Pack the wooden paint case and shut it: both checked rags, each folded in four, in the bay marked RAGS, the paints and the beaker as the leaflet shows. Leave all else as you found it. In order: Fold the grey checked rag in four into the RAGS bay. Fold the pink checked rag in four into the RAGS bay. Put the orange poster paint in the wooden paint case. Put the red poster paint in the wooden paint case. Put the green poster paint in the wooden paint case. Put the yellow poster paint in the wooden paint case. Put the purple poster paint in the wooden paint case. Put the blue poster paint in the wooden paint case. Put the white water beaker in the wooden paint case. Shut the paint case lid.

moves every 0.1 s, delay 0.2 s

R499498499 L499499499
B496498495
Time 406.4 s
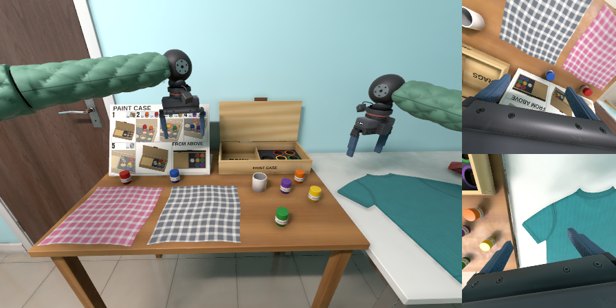C527 R621576397500600500597500524110e685546291 L463560399500600500403500476110e367519317

B485493485
B476489476
L504494494 B476489475
B486493485
hold
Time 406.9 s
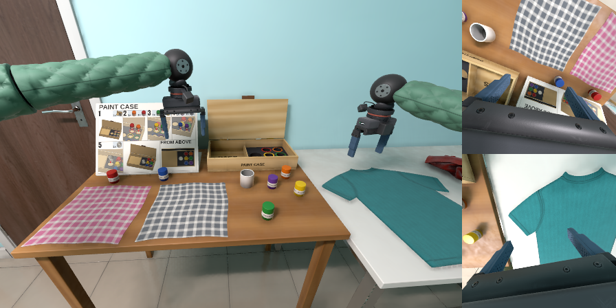C527 R622576396499600500597501524110e685547290 L464558398500600500403500476110e367519317

hold
hold
R503498496
hold
hold
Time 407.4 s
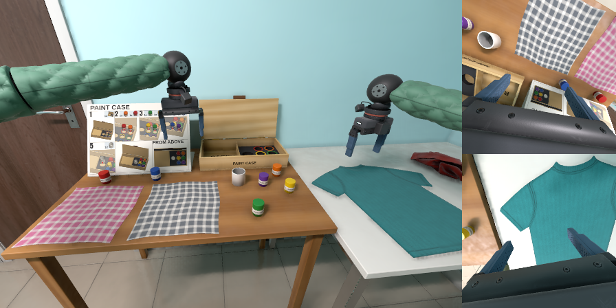C527 R621576397500600499597500525110e686545290 L463560399501600499403500476110e368519316

hold
hold
hold
R488499496500497500496 L497501496500504500496
R476501493500493500490 L495503492500509500490
